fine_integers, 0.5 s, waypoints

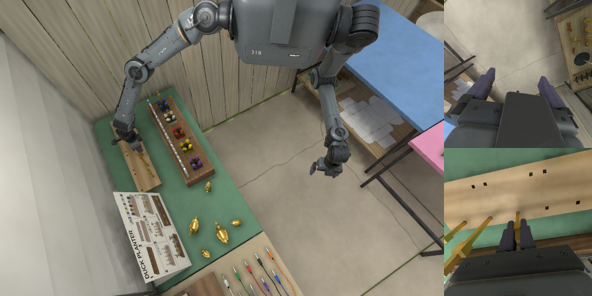R 269 -675 895, 0 0 -100, -77 -64 0, 13. L 300 301 978, 0 0 -100, 0 -100 0, 94. Base. Camera 809 -29 2117, -45 -13 -89, -18 98 -6
26894,-67495,89510,28421,-13352,14,1334,30000,30089,97782,31413,7,31,9400,0,0,0

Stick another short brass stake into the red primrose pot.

24449,-64552,97652,28427,-13360,-18,33,29999,29964,97763,31404,4,32,9400,0,1,-1
